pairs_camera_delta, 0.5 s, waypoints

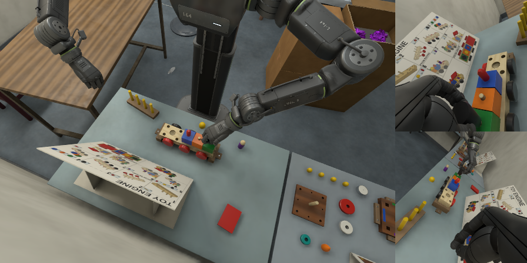R -359 -169 732, -6 46 89, 79 56 -24, 0, tips 9 40 101, 18 39 104, 6 37 57, -8 34 51, -18 33 46. L 52 25 738, -8 44 90, 92 -31 24, 25, tips 13 -20 104, 20 -58 106, 5 -58 106, -8 -36 47, -18 -35 43. Base. Camera 801, 6 -46 -89

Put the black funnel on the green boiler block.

R: position x=+0 y=+0 z=+0 thumb thumb_x=+2 thumb_y=-1 thumb_z=+0 index index_x=+0 index_y=+1 index_z=+1 middle middle_x=+0 middle_y=+0 middle_z=+0 ring ring_x=+0 ring_y=+0 ring_z=+1 little little_x=+1 little_y=+1 little_z=+0 | L: position x=+0 y=+4 z=+8 rotation rx=+0.3 ry=+0.0 rz=+0.0 grip=-15 thumb thumb_x=+1 thumb_y=-13 thumb_z=-4 index index_x=-1 index_y=+7 index_z=-1 middle middle_x=+0 middle_y=+8 middle_z=-2 ring ring_x=+0 ring_y=+1 ring_z=+0 little little_x=+0 little_y=+0 little_z=+0 | base forward=+0 left=+0 turn_left=+0.0
